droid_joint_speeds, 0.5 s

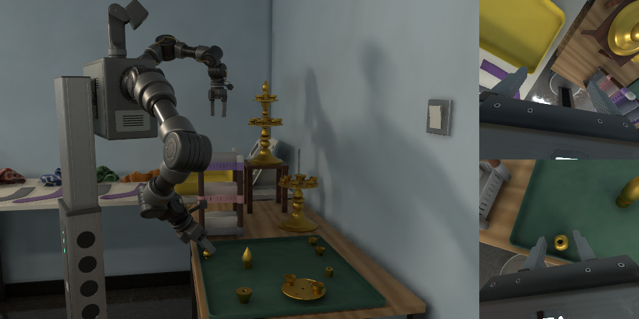R joints -2 67 -101 120 65 -30 44, 211 -391 42, 64 5 -76, 7 -100 0, 48. L joints 124 22 -125 84 -72 33 148, 587 244 438, 0 0 -100, 0 -100 0, 110. Torso joints 845. Base. Camera -354 -1553 545, 50 85 -16, 86 -51 0

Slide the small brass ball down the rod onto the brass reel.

[0.00, -0.05, 0.01, -0.12, -0.05, 0.02, 0.08, 0.57, 0.00, 0.00, 0.00, 0.00, 0.00, 0.00, 0.00, 0.00, 0.000, 0.000, 0.000, 0.000]
